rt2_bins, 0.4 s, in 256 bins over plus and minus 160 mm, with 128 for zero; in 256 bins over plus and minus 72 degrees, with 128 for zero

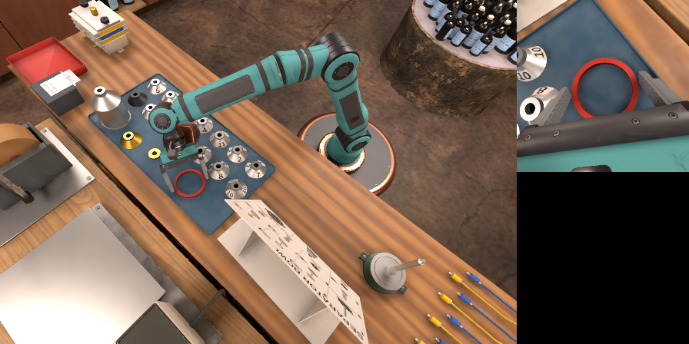R 887 -49 22, 7 64 -77, 99 -11 0, 110. Base. Camera 961 377 874, -31 -35 -88, -84 53 8

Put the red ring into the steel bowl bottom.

0 128 127 129 128 128 128 35 128 128 128
